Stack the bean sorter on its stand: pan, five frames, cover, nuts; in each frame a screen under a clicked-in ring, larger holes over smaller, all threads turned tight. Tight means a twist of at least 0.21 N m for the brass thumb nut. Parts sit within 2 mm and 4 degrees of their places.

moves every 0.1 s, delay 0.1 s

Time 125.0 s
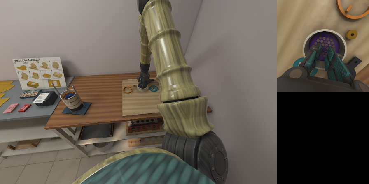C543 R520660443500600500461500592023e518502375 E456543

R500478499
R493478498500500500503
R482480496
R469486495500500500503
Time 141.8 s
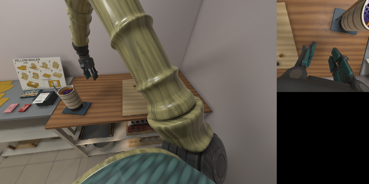C543 R421614414499600500404499527049e482483338 E456543

R550514510499512499500
R550515511499512499500
R551515512500513500500
R551514511500513500497
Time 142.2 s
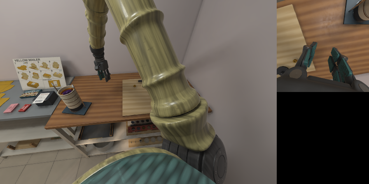C543 R444621419500600500410500544046e490481342 E456543

R551514510500513499500
R550514511500513499500
R550515511500513499500e520501514
R550514511500512500497e521502514
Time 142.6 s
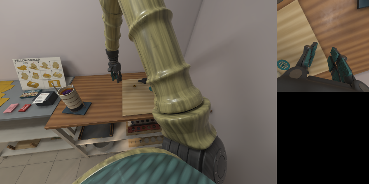C543 R467627424500600500421500562043e499482348 E456543

R551514511500512500500e519503513
R550514511501513499500e519504514
R550514511500513499500e519505515
R550514511500513500497e519506515
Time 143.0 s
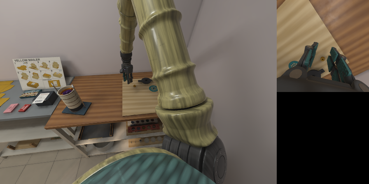C543 R489633429500600500434500576040e508483355 E456543

R551515511500512500500e520507515
R551515511500512499500e521508515
R551514511500513499500
R551514511500513499497
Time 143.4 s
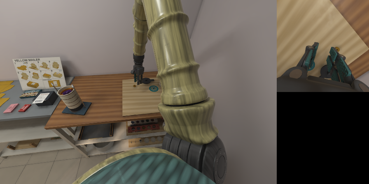C543 R511640434500600500450500587037e518487361 E456543

R551514510501513499500
R551515511501513499500
R549515511500512500500
R546516510500511500500
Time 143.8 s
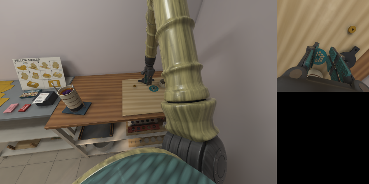C543 R534646439500600500468500595034e529492369 E456543

R537518508501508500500
R526518506501505499497
R513511502
R503503500
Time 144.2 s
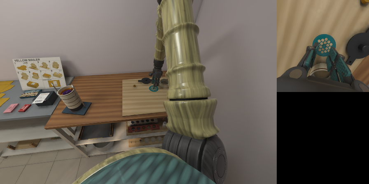C543 R548654442500600500478500598031e535498374 E456543

R499499499500500500500
hold
hold
hold
